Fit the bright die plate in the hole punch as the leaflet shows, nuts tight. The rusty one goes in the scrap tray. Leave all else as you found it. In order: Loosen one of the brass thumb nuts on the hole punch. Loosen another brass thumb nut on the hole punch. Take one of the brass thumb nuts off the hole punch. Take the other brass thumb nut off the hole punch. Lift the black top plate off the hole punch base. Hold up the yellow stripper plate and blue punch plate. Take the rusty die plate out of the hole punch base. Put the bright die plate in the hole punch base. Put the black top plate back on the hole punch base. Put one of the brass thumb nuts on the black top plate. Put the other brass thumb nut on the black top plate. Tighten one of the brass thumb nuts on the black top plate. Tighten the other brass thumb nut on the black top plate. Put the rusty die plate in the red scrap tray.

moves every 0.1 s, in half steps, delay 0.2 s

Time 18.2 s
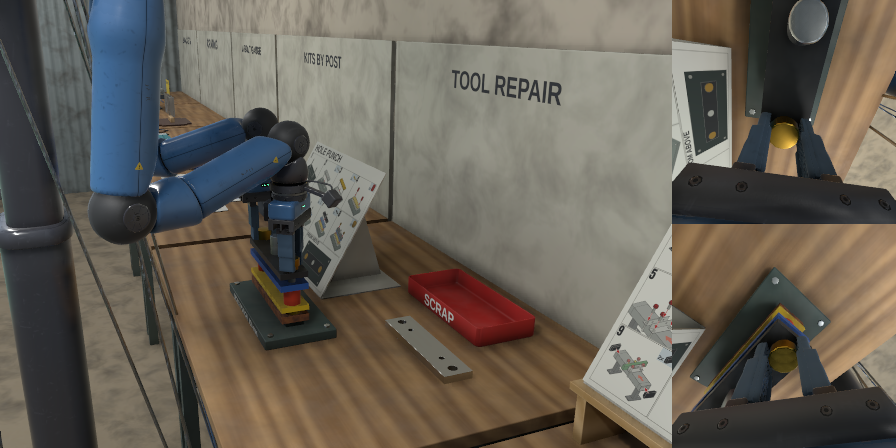C518 R484612534500600500481500402030e426570482 L467612578500600500410500457030e391571595

R501494502499438498500 L501494502500436500500
R500494500499478498500
hold
hold
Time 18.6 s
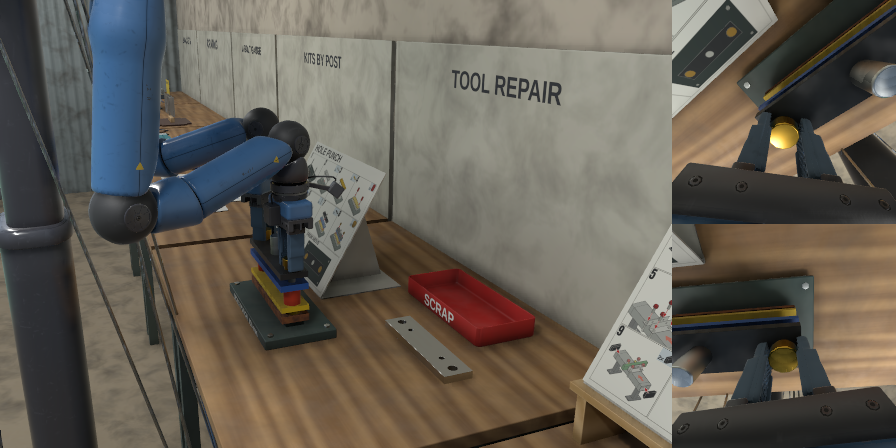C518 R484612534500600500547500412030e426570482 L467612578500600500457500410030e391571594

R501494502500500500510 L501494502500500500510
hold
hold
hold
hold
